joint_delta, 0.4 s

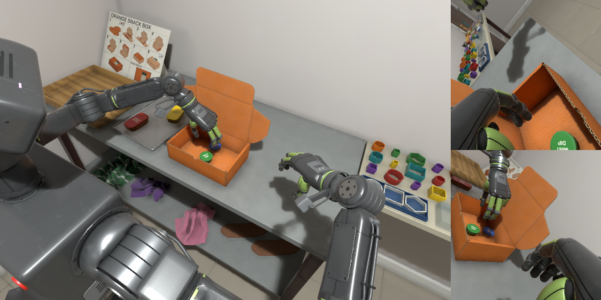R joints 4 76 18 104 115 -68 -38, 428 -365 1037, 22 27 -94, 61 71 35, 60, tips 15 9 125, 21 84 125, 4 84 125, -13 85 121, -27 87 110. L joints 74 18 -64 83 83 -72 -35, 521 -38 953, 18 0 -98, 0 100 0, 59, tips 15 -10 124, 24 -84 126, 6 -84 125, -10 -40 66, -21 -39 60. Torso joints 381. Base. Camera -41 -400 1564, 64 32 -70, 49 -87 6

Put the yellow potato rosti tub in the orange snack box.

R500500500500500499500501t500500500i500500500m500500500r500500500l500500500 L485662549595559466453510t500506500i500494500m500494500r500500500l500500499 B500500500
